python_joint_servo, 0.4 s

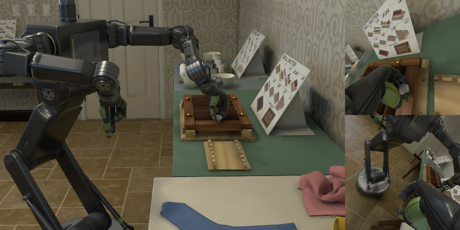R joints 99 58 -106 87 -48 86 81, 424 -281 151, 0 0 -100, -54 84 0, 26, tips 15 26 124, 23 68 126, 7 67 125, -10 41 66, -21 39 60. L joints 89 28 -107 83 62 -95 128, 560 225 76, 0 -1 -100, -35 -94 1, 22, tips 15 -28 124, 23 -64 125, 6 -65 125, -10 -40 62, -21 -39 56. Torso joints 423. Base. Camera 1230 -1243 588, -49 82 -30, 86 51 -2
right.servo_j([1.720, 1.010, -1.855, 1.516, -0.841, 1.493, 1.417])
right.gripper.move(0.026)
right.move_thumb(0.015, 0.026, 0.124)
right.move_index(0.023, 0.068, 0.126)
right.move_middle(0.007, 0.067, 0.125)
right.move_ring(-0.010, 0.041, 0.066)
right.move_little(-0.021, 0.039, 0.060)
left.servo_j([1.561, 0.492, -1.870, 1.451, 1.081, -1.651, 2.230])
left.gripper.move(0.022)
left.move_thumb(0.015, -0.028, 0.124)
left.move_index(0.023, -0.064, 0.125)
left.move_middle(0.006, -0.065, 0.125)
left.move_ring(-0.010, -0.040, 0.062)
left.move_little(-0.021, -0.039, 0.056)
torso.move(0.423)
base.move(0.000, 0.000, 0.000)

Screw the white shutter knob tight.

right.servo_j([1.717, 1.010, -1.855, 1.515, -0.841, 1.491, 1.414])
left.servo_j([1.615, 0.726, -1.943, 1.723, 0.874, -1.215, 1.674])
left.gripper.move(0.007)
left.move_thumb(0.017, -0.050, 0.117)
left.move_index(0.022, -0.052, 0.121)
left.move_middle(0.006, -0.053, 0.121)
left.move_ring(-0.010, -0.041, 0.057)
left.move_little(-0.021, -0.040, 0.052)
torso.move(0.424)
